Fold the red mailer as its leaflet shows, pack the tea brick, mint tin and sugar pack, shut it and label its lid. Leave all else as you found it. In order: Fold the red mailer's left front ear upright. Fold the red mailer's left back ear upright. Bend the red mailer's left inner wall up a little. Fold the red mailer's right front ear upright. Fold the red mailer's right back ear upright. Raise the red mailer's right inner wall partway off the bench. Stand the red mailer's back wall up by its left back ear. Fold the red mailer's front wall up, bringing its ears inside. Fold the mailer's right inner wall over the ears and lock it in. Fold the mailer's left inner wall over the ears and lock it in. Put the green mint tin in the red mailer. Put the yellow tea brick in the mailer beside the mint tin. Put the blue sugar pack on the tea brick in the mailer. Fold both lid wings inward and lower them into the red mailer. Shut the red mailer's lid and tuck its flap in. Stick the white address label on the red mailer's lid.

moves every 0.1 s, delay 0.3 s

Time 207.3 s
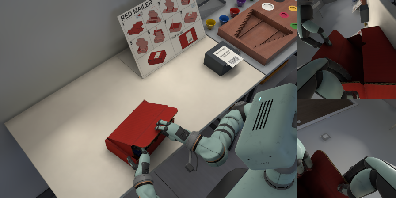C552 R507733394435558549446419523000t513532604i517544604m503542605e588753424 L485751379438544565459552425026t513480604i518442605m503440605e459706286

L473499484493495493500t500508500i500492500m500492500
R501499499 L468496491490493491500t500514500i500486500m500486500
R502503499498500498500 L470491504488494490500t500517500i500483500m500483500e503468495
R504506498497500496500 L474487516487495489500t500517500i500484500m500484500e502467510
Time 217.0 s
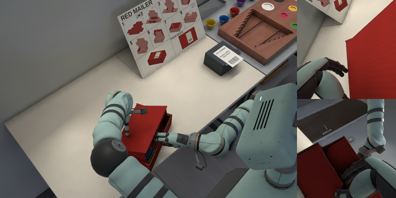C552 R509759396438573530426434507023t513521604i518558605m504556605e606749435 L476756411508594468523467408076t512507604i518418605m503418605e477674337

R500498499m499507502 Lt509486502
Rm500507502 L502505501
R500498499m500507502 L503506503t508486502
L504507505
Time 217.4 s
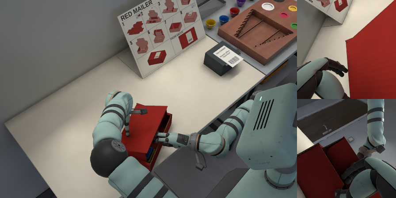C552 R510759396438573530425434507023t513521604i518558605m503556605e606749434 L476756411508594468522467408074t513505604i518418605m503418605e477674337

Rm500508501 L504507505502499501500t508485502
L504507504
L503507504t509482502
Rm500508502 L502507503t510481502
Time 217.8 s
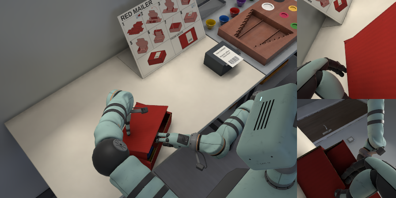C552 R510759396438573530426434507023t513521604i518558605m503557605e606749434 L477757413508594468522467408076t513507604i518418605m503418605e477676339

Rm500508502 Lt511480502
Lt511478502
Lt512477502
R501498499 L502506499503499501500t512476502
